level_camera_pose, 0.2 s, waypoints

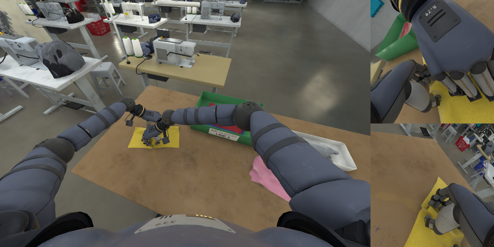R -176 607 334, -2 100 0, -100 -2 -8, 26, tips 16 30 122, 21 69 124, 4 72 124, -13 70 121, -28 72 109. L -171 606 438, 2 100 0, -100 2 -9, 36, tips 16 -24 123, 21 -75 125, 4 -76 125, -13 -75 122, -27 -77 109. Base. Head 0 52. Camera 621, 0 79 62, 100 0 0
R456652334498600500400498492026t500500500i500500500m500500500r500500500l500500500 L457652359502600500400502491036t500500500i500500500m500500500r500500500l500500500 B500500500 E500500

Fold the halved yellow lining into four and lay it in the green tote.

R456653334498600500400498492028t500496502i500499501m500498501r500496500l500496500 L457653359502600500400502491048t499510501i500497500m500498500r500496500l500497500
